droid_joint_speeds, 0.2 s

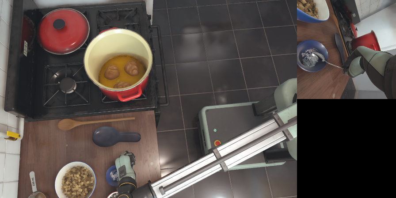R joints -21 86 210 210 -48 -106 70, 796 133 66, -40 -31 -86, 45 -89 10, 0, tips 14 40 124, 23 50 125, 6 52 125, -11 43 56. Torso joints 700. Camera 739 177 1059, -4 -29 -96, -100 10 1

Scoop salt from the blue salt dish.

[0.00, 0.00, 0.000, 0.000, 0.00, 0.00, 0.00, 1.00, 0.000, 0.000, 0.000, 0.002, 0.005, 0.001, -0.001, -0.005, -0.006, 0.000, 0.000, 0.000, 0.000]
